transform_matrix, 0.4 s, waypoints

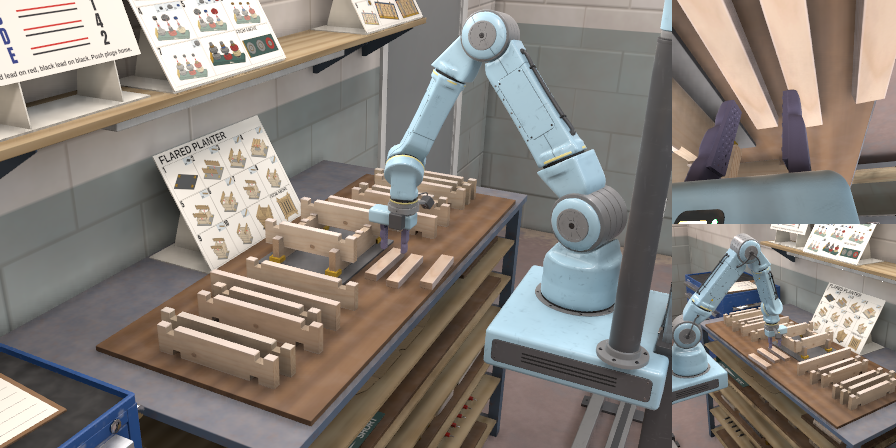R 459 -15 73, 0 1 -100, -100 1 0, 38. Base. Camera -176 1446 795, 45 -81 -39, -88 -48 0
matrix: -0.008 -1.000 0.002 0.459 -1.000 0.008 0.005 -0.015 -0.005 -0.002 -1.000 0.073; gripper: 0.038
base: 0.000 0.000 0.000

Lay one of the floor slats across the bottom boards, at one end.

matrix: 0.001 -1.000 0.002 0.478 -1.000 -0.001 0.004 -0.016 -0.004 -0.002 -1.000 0.057
